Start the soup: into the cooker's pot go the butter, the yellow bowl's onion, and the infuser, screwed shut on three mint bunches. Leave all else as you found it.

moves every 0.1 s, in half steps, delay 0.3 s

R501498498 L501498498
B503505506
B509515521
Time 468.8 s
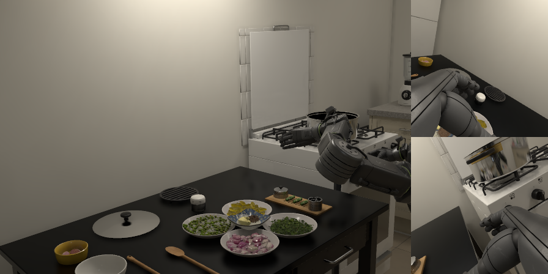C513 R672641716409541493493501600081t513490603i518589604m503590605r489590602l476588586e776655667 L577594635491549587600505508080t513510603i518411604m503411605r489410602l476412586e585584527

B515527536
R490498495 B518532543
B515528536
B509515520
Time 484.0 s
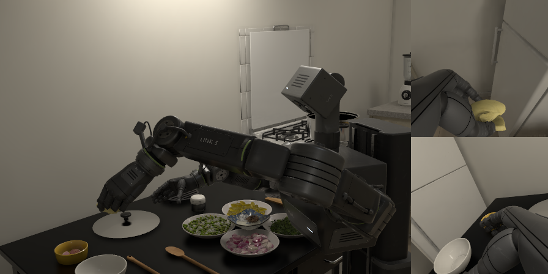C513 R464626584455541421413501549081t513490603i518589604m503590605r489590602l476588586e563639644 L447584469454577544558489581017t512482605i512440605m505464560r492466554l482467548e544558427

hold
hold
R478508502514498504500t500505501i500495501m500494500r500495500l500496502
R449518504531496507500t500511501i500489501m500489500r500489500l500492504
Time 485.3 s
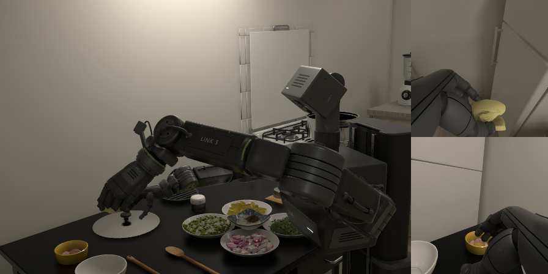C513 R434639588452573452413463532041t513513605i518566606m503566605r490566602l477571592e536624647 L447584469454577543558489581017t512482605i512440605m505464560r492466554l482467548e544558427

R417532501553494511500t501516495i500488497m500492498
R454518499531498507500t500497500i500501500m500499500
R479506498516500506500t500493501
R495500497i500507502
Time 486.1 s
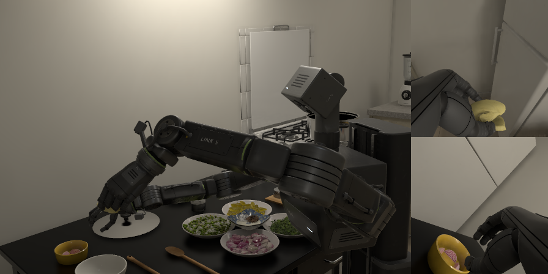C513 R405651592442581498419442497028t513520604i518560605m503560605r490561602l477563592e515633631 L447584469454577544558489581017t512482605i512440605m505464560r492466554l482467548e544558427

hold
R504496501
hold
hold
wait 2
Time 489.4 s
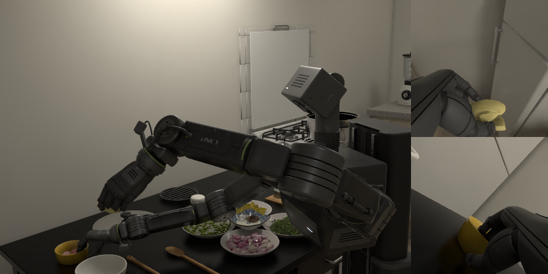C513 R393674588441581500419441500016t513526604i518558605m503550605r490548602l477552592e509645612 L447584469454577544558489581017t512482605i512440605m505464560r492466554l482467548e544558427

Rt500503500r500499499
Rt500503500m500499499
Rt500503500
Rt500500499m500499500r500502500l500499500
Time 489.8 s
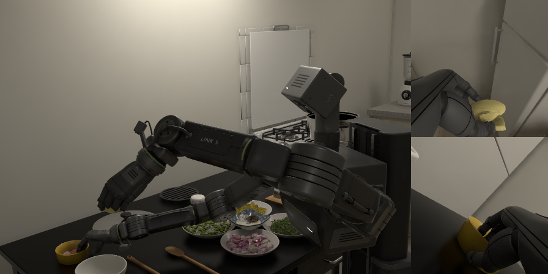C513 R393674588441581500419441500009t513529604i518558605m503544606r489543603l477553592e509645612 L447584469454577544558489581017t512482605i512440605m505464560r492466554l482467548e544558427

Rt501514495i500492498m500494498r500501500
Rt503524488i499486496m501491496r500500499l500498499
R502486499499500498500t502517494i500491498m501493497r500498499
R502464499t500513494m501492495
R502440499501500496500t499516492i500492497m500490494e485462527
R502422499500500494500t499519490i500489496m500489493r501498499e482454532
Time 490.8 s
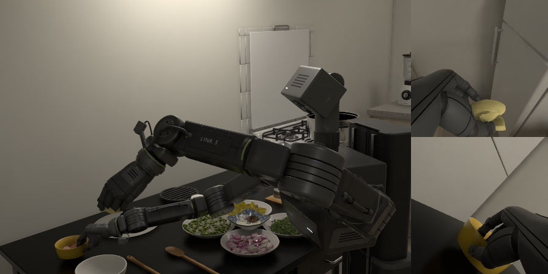C513 R393667588443582500418443501000t516537602i517553604m502542605r489544602l477551591e507641615 L447584469454577544558489581017t512482605i512440605m505464560r492466554l482467548e544558427

R538400451501472496500t499527483i500483493m501485491r500497499
R550400435501462498500t498527483
R557404425502458499500
R560406420502454499500
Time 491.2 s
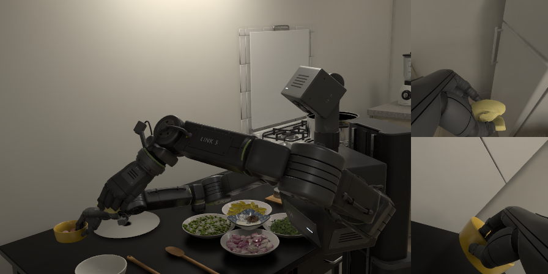C513 R394652585447585498415447497000t517538602i516552604m503541605r490542601l477551591e505633621 L447584469454577544558489581017t512482605i512440605m505464560r492466554l482467548e544558427

R559406418502454499500
R559406418499454498500
R561406417499454498500t496527483m501485491r501497499l501499500
R561404417499452498500e480456495
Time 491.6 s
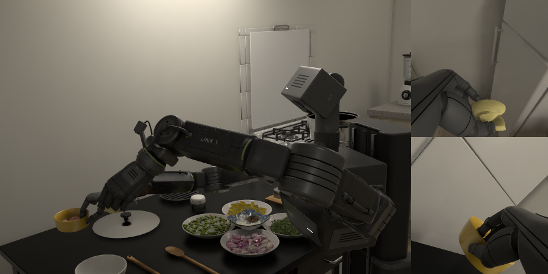C513 R403637574450586488417448478000t517538602i519552604m504541605r490542601l477551591e505625626 L447584469454577544558489581017t512482605i512440605m505464560r492466554l482467548e544558427

R561404415500452500500e476458488
R559404416500452500500
R559404416500454500500
R559404416500454500500t495527483m501485490r500496498
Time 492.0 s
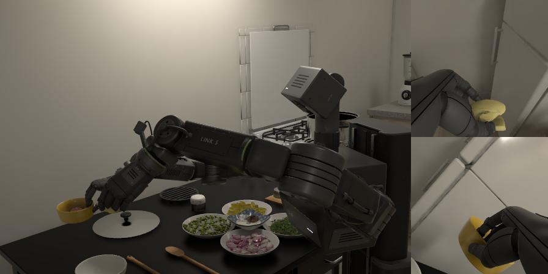C513 R413622560456586476425450457000t517538602i519552604m504541606r490541601l477550591e503618628 L447584469454577544558489581017t512482605i512440605m505464560r492466554l482467548e544558427

R559404416500454500500
R559404416499454498500
R557406419499454498500t494527483
R556410421500456500500
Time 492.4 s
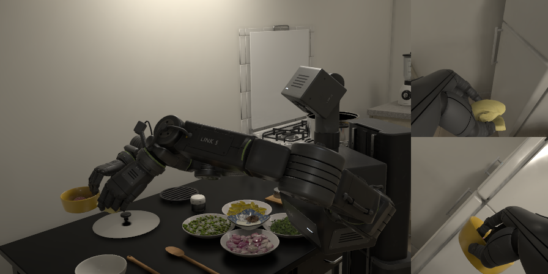C513 R422607546464587466439451439000t517538602i519552604m504541606r490541601l477550591e499612624 L447584469454577544558489581017t512482605i512440605m505464560r492466554l482467548e544558427

R550420429500460500500
R545432441500466500500t493527483m501484490
R533450457500476500500
R520470475
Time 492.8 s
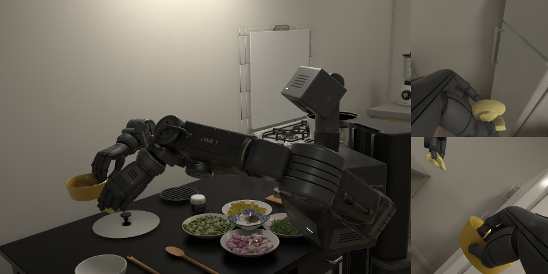C513 R432592532475587458456452424000t517538602i519552604m504541606r489541601l477550591e492606615 L447584469454577544558489581017t512482605i512440605m505464560r492466554l482467548e544558427

hold
hold
hold
hold
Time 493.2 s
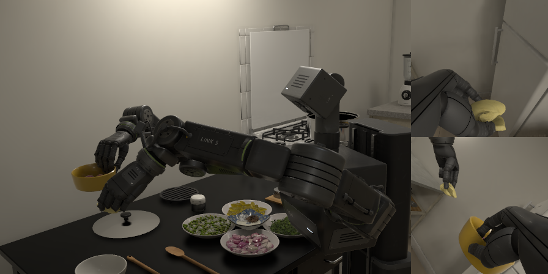C513 R438582524482588455468452418000t517537602i519551604m504541606r489541601l477550591e488602607 L447584469454577544558489581017t512482605i512440605m505464560r492466554l482467548e544558427

B494499497
Rm501484489 B483497491
B470496483
B459494477
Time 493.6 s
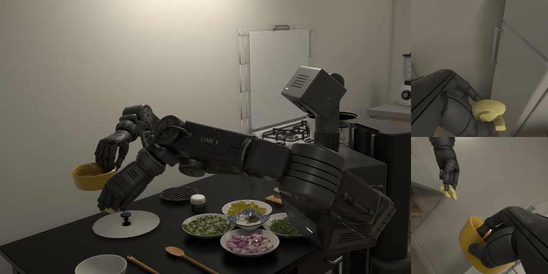C513 R438582524483588455469452418000t517537602i519551604m504540606r489541601l477550591e488601607 L447584469454577544558489581017t512482605i512440605m505464560r492466554l482467548e544558427

R512492507 B449493473
B442492469
B437492466
B435491464
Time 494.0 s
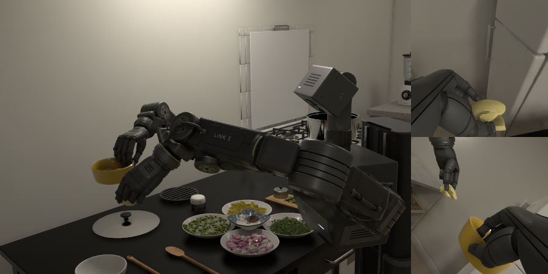C513 R450582537480588456464452420000t517537602i519551604m504540606r489541601l477550591e502601616 L457584482456577546562489578017t512482605i512440605m505464560r492466554l482467548e550558433

B435491465
B438492466
Rm501483488r501496498 B443492469
B451493473
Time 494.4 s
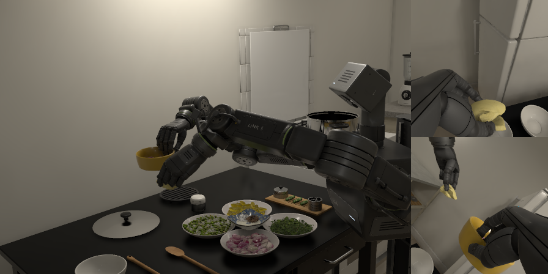C513 R477582561476588458456452424000t517537602i519551604m504540606r489541601l477550591e535602634 L478584505461577550570489571017t512482605i512440605m505464560r492466554l482467548e565558447

B461494479
B472496485
B484498491
B493498495
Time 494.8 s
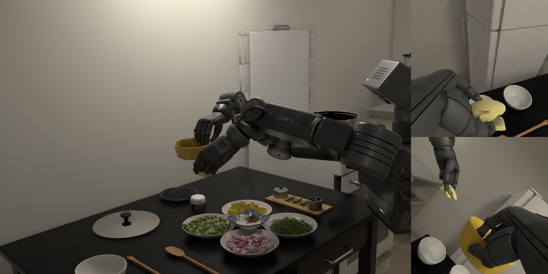C513 R502582580472587460450452428000t517537602i519551604m504540606r490541601l477550591e567602647 L498583524465577553576489565017t512482605i512440605m505464560r492466554l482467548e580558459

B492493493
B483485487
B472476479
B463469472
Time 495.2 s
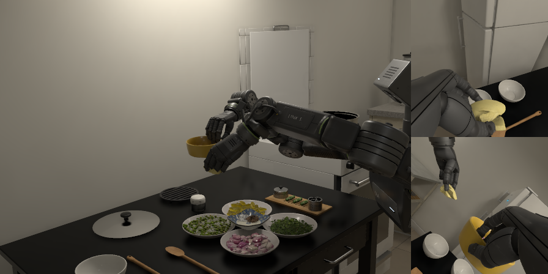C513 R508582584471588461448452429000t517537602i519551604m504540606r490541601l477550591e579602651 L503584529467577554577489563017t512482605i512440605m505464560r492466554l482467548e585558463

B456464466
B452461463
B450459461
B450459461
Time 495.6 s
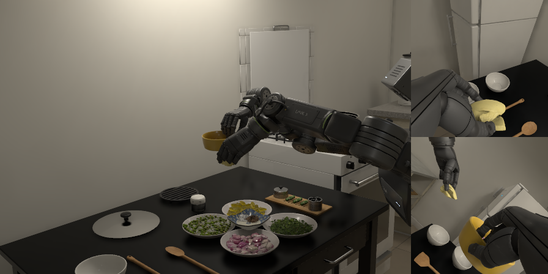C513 R524582605469588463443452433000t517537602i519551604m504540606r490541601l477550591e595601665 L515583550471577556581489557017t512482605i512440605m505464560r492466554l482467548e591558475

B452461463
B457465467
B464471472
B472477478
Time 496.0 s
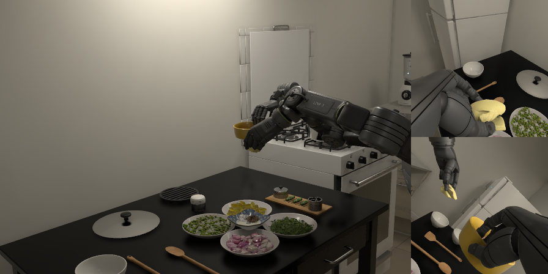C513 R552582637465588467436452440000t517537602i519551604m504540606r490541601l477550591e629602687 L537584583477577559587489548017t512482605i512440605m505464560r492466554l482467548e604558500

B482485485
B492493493
B497493495
B496484491
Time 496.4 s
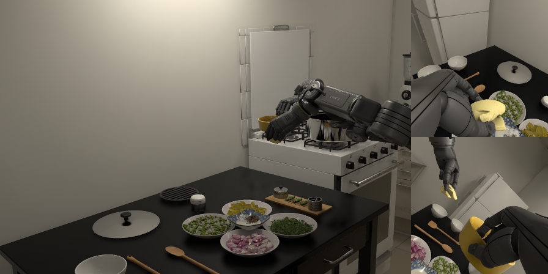C513 R574582656462587470432452445000t517537602i519551604m504540606r490540601l477550591e657602701 L555583604482577561591489541017t512482605i512440605m505464560r492466554l482467548e616558517

Rt493528482m501483487 B492471483
B488459475
B485450468
B483443464
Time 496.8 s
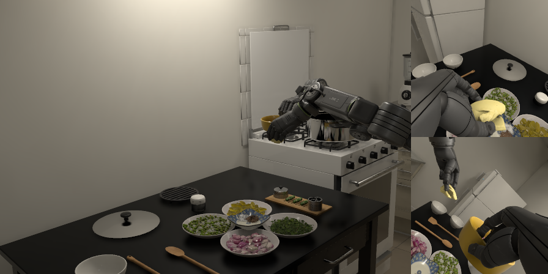C513 R577583661462588471430453446000t517537602i519551604m504540606r490540601l477550591e664602706 L556585610484577562592488539017t512482605i512440605m505464560r492466554l482467548e618558523

R501498498 B481439462
B481438462
B482441463
B483445465
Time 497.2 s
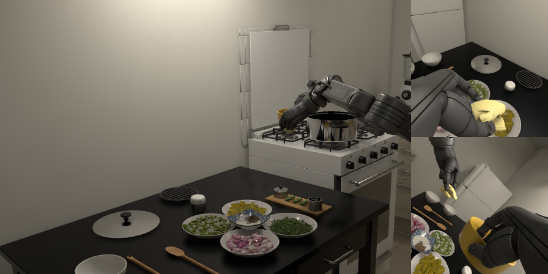C513 R599582695459588475426452454000t517537602i519551604m504540605r490540601l477550591e686602728 L574583645489577563595489530017t512482605i512440605m505464560r492466554l482467548e624558549

B485452469
B488461475
B492472483
B496485491
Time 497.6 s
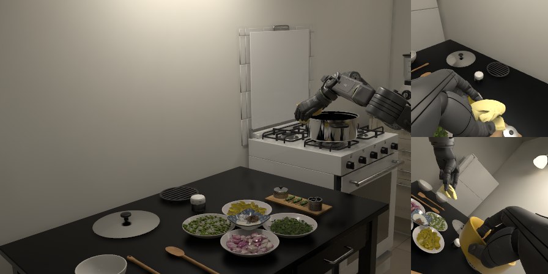C513 R626582728456588479421452462000t517537602i519551604m504540605r490540601l477550591e716602751 L596583681496577563598489519017t512482605i512440605m505464560r492466554l482467548e636558580

B500493495
B503490494
B507479488
B510466481
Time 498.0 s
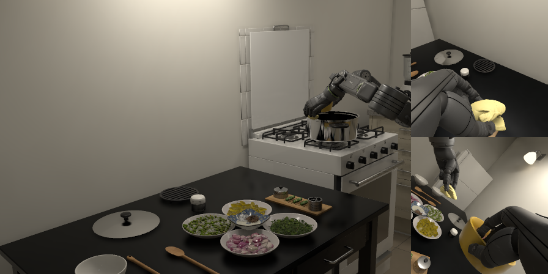C513 R639582740455587481420452466000t517537602i519551604m504540605r490540601l477550591e732601762 L606583695499577563598489515017t512482605i512440605m505464560r492466554l482467548e642558595

B513455474
B515446470
B516441467
B517438465
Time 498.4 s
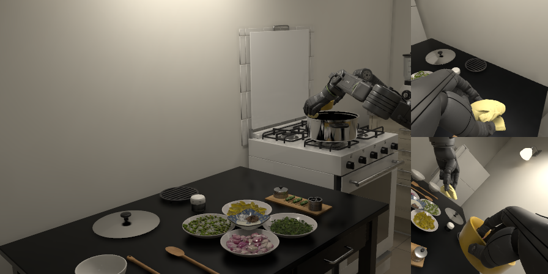C513 R644582754455588483418452469000t517537602i519551604m504540605r490540601l477550591e739602770 L610584710502577564599489511017t512482605i512440605m505464560r492466554l482467548e643558608

B517437464
B516438465
B515442467
B514449471
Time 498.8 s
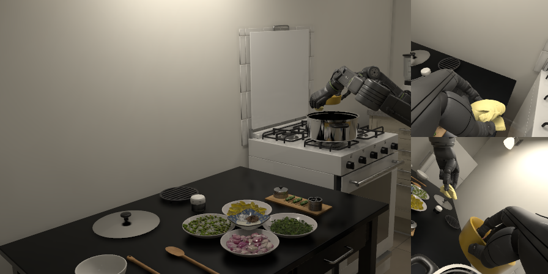C513 R665582790454588488415452477000t517537602i519551604m504540605r490540601l477550591e759602795 L626584750508577563599489501017t512482605i512440605m505464560r492466554l482467548e648558642

B512457475
B510467481
B507479488
B503491495
